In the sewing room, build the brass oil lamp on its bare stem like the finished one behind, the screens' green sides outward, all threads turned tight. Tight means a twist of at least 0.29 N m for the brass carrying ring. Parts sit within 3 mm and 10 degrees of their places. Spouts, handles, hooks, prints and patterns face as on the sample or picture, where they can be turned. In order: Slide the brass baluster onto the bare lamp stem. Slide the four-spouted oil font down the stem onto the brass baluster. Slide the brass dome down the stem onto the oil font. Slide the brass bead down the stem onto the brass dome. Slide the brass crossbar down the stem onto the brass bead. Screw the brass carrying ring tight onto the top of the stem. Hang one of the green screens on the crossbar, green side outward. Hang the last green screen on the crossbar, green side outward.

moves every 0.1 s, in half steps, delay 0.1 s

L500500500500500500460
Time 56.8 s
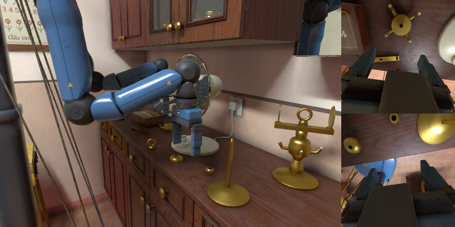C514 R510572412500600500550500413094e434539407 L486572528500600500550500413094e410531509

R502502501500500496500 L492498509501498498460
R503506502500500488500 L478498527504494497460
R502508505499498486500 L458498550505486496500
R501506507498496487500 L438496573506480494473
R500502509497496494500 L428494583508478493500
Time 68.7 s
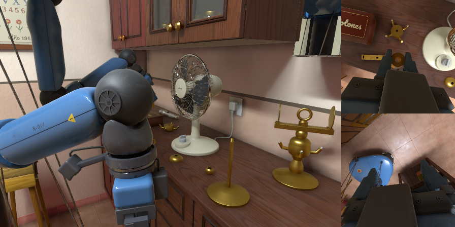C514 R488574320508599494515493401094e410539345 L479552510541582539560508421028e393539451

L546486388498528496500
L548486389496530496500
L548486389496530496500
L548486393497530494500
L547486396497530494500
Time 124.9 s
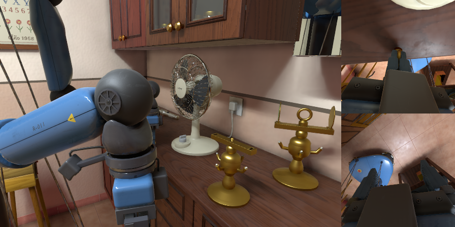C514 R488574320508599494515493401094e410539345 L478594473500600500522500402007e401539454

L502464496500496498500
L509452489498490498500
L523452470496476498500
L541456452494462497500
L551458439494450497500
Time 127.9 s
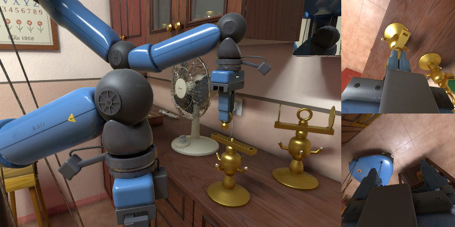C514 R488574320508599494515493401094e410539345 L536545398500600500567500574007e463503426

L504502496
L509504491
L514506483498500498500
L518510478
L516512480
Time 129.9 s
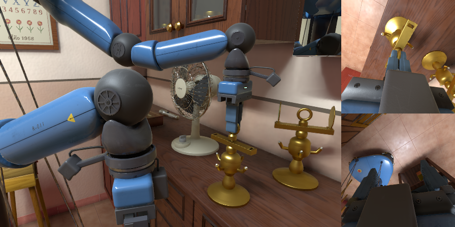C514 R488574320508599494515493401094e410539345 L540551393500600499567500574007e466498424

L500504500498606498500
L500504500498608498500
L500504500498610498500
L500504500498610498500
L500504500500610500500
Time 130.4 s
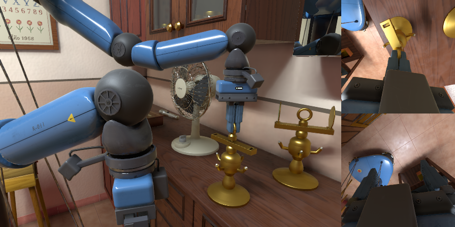C514 R488574320508599494515493401094e410539345 L540551393500600499599500489007e466498424

L500504500500610500500
L500504500498608500500
L500504500500608500500
L498504500500610500500
L498504500500610500500
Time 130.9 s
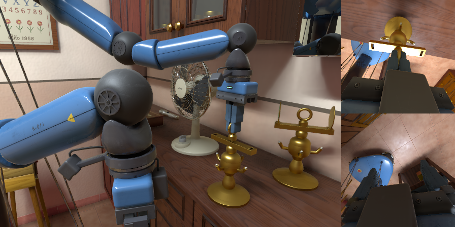C514 R488574320508599494515493401094e410539345 L540551393499600499552500415007e467497423

L498504500500610500500
L498504500500610500500
L498504500500610498500
L498504500500610498500
L498504500500610498500
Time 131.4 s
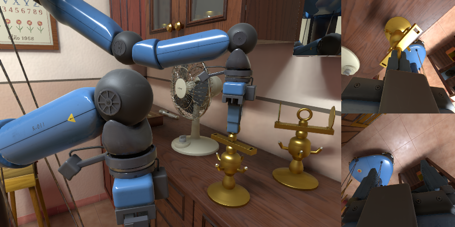C514 R488574320508599494515493401094e410539345 L540551393499600500445500416007e467496423

L500504500500610498500
L500504500500610498500
L500504500500608498500
L500504500500610498500
L500504502500610498500
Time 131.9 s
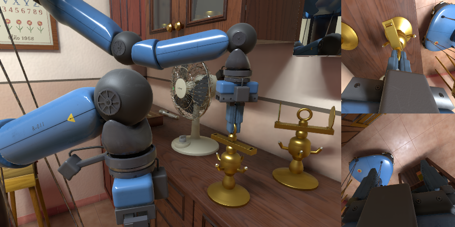C514 R488574320508599494515493401094e410539345 L540551393500600501400500503007e467497423

L500504502500610498500
L500504502500608498500
L500504500500608498500
L500504500500610498500
L500504500500610498500
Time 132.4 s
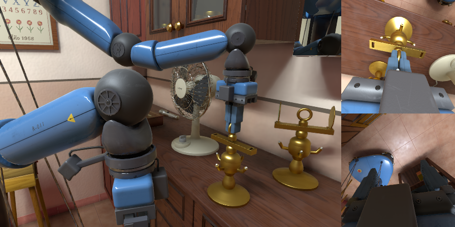C514 R488574320508599494515493401094e410539345 L540551393501600500451500587007e466498423

L500504500500602498500
L500504500500564498500
L500504500500524498500
hold
hold
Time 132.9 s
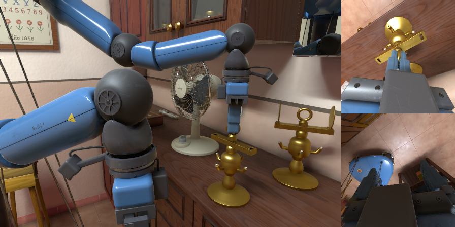C514 R488574320508599494515493401094e410539345 L540551393501600500518500598007e466498423

L500504500500500498540
hold
hold
hold
hold
hold
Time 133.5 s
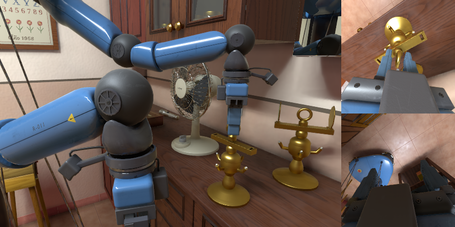C514 R488574320508599494515493401094e410539345 L540552393501600500518500598035e466498423

hold
hold
L500500500500494500500
L500498500500456502500
L500496500498418502500
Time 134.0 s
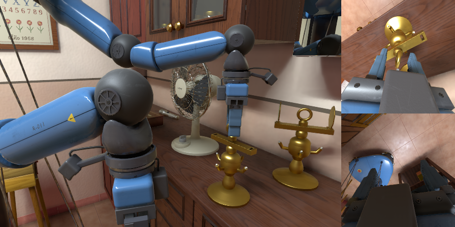C514 R488574320508599494515493401094e410539345 L540552393502600500516500599047e466499423

L500496500498400502500
L500498500500398502500
L500498500500398502500
L500498500500396500500
L500500502500396500500
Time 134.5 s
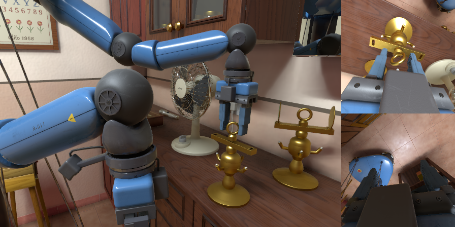C514 R488574320508599494515493401094e410539345 L540551393500600500434500575047e466497423

L498500500500398500500
L500500500500398500500
L500500500500398500500
L500498500500396500500
L500498500498396500500
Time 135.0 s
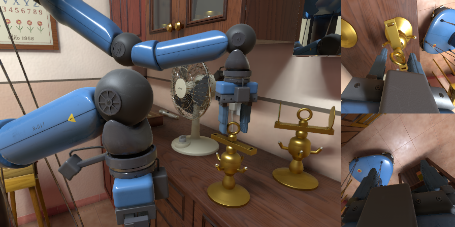C514 R488574320508599494515493401094e410539345 L540551393500600500403500477047e466497423

L500500500498398500500
L498500500500398502500
L498500500500398502500
L500498500500398500500
L500500500500396500500
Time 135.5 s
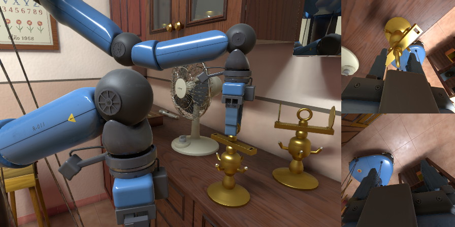C514 R488574320508599494515493401094e410539345 L540551393500600500464500407047e466497423

L500500500500396500500
L500498500500398500500
L500498500498398500500
L498500500498396500500
L498500502500396500500
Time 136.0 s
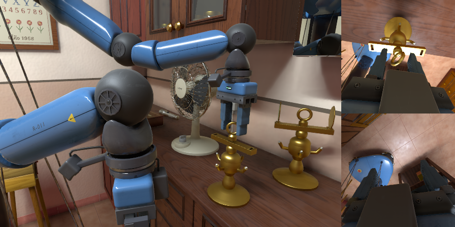C514 R488574320508599494515493401094e410539345 L540551393500600500557499418047e466497423

L500500500500398500500
L500500500500398500500
L500498500500396500500
L500498500498396500500
L500500500498398500500
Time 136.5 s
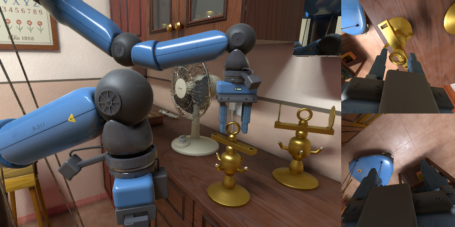C514 R488574320508599494515493401094e410539345 L540551393500600500600500492047e466498423

L500500502500398502500
L500500500500398502500
L500498500500404500460
L498500500500440500460
L498500500500478500460
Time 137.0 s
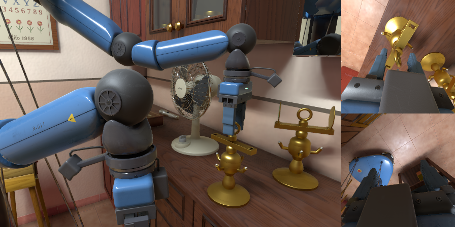C514 R488574320508599494515493401094e410539345 L540551393500600500560500580047e467497423

L500500500500496500460
L500498500500502500470
hold
hold
hold
L500498500500506500500
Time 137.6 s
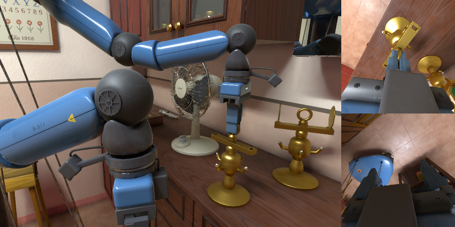C514 R488574320508599494515493401094e410539345 L540551393500600500557500582007e466497423

L500498500500542500500
L500498500500582498500
L500498500500600498500
L500498500500602500500
L500500500500604500500
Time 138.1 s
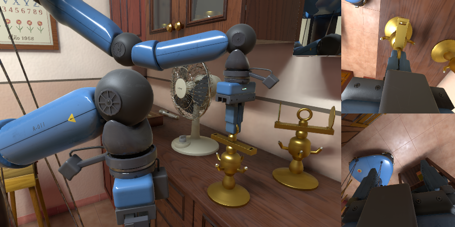C514 R488574320508599494515493401094e410539345 L540551393500600500590500544007e466497423

L500500500500604498500
L500500500500604498500
L500500500500602500500
L500500500500602498500
L500500500500604498500
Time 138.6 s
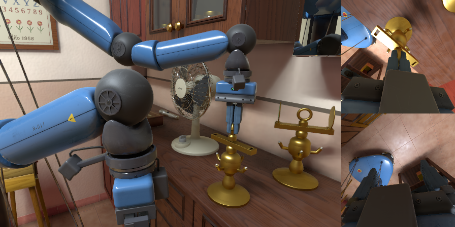C514 R488574320508599494515493401094e410539345 L540552393500600500587500450007e467497423

L500500500500604498500
L500500500500602498500
L500500500500602498500
L500500500500604498500
L500500500500604498500
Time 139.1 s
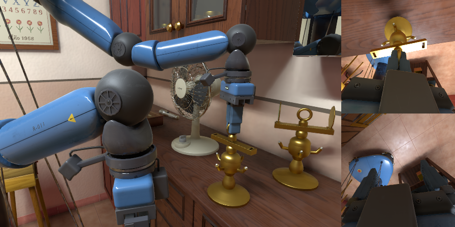C514 R488574320508599494515493401094e410539345 L540552393500600500507500400007e466497423

L500500500500602498500
L500500500500602498500
L500500500500604498500
L500500500500604498500
L500500500498602498500
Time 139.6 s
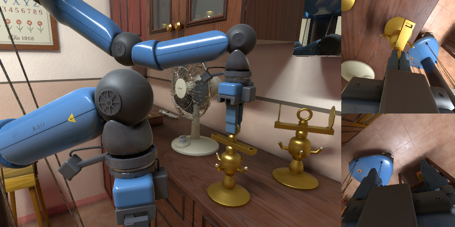C514 R488574320508599494515493401094e410539345 L540552393500600500428500431007e467497423

L500500500498602498500
L500500500500604498500
L500500500498604500500
L500500500498604500500
L500500500500604498500
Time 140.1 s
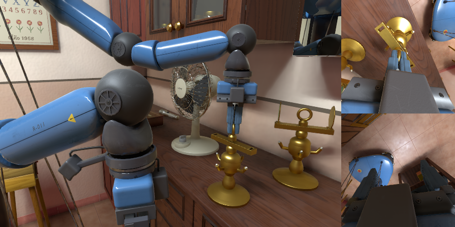C514 R488574320508599494515493401094e410539345 L540552393500600500405500531007e467497423

L500500500500602500500
L500500500500602500500
L500500500500604500500
L500500500500604500500
L500500500500596500500
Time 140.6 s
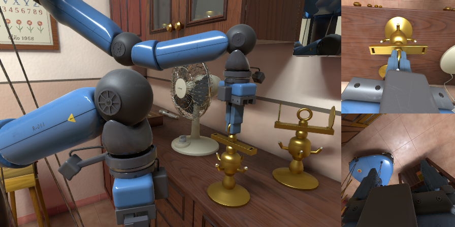C514 R488574320508599494515493401094e410539345 L540552393500600500472500596007e467497423

L500500500500560500500
hold
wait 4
L498502500
hold
hold
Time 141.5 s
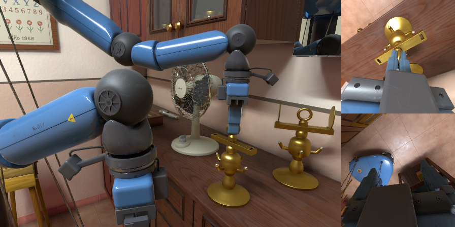C514 R488574320508599494515493401094e410539345 L540552393500600500518500598007e466497423

L498502500500500500540
hold
hold
hold
hold
hold
